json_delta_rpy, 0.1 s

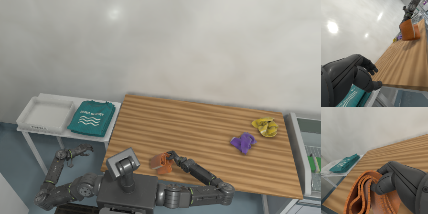R 459 -135 150, -4 88 -47, 100 0 -8, 5, tips 16 30 105, 19 49 107, 7 46 107, -10 41 102, -23 40 91. L 435 368 125, 39 -42 -82, -56 60 -58, 24, tips 12 -21 104, 18 -58 105, 3 -58 105, -11 -58 102, -23 -60 92. Base. Camera -529 -192 1651, 69 7 -72, 13 -99 3

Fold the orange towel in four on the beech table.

{"right": {"position": {"x": 4.4, "y": 0.1, "z": -4.9}, "rotation": {"roll": -0.2, "pitch": 1.4, "yaw": 0.1}, "grip": 0.00}}
